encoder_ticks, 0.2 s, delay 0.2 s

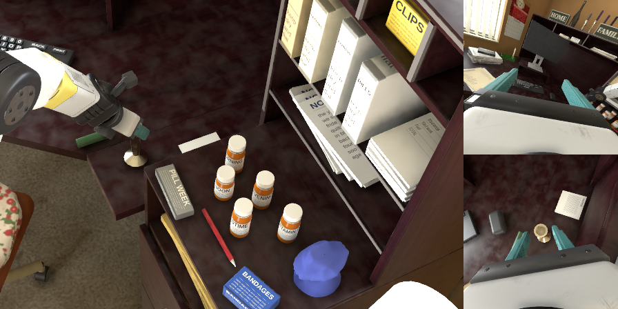R joints 60 36 4 103 114 -6 62, 434 -709 856, 27 -43 -86, -84 -54 0, 56. L joints -11 17 -4 143 132 65 23, 549 -82 1130, 62 -78 -8, -75 -62 22, 110. Camera -506 -354 2148, 49 -33 -81, -46 -89 8
2732,2458,2089,3218,3347,1977,2748,56,1924,2239,2008,3675,3552,2785,2307,110

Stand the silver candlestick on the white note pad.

2710,2518,2052,3167,3333,2000,2769,56,1924,2238,2007,3676,3551,2785,2307,110
